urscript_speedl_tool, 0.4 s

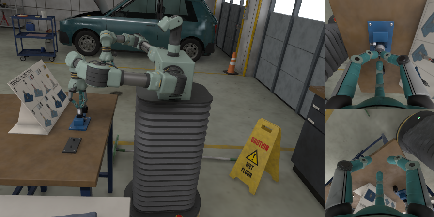R -339 559 1705, 0 100 0, 46 0 -89, 43, tips 0 -30 146, 26 15 146, -26 15 146. L -393 597 1245, 3 100 -2, -83 2 -56, 13, tips 0 11 147, 10 -6 147, -18 -11 147. Base. Camera 711, 4 42 91, 100 -8 0

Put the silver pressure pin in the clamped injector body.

speedl(in_tool([0.000, 0.000, 0.000, 0.00, 0.00, 0.00]), a=5) # right
rq_move(177) # right
set_thumb([0.000, 0.000, 0.000]) # right
set_index([0.000, 0.000, 0.000]) # right
set_middle([0.000, 0.000, 0.000]) # right
speedl(in_tool([0.048, -0.002, -0.071, 0.00, 0.00, 0.00]), a=5) # left
rq_move(204) # left
set_thumb([0.000, 0.029, -0.001]) # left
set_index([0.024, -0.014, -0.001]) # left
set_middle([-0.018, -0.010, 0.000]) # left
set_base([0.000, 0.000, 0.000])
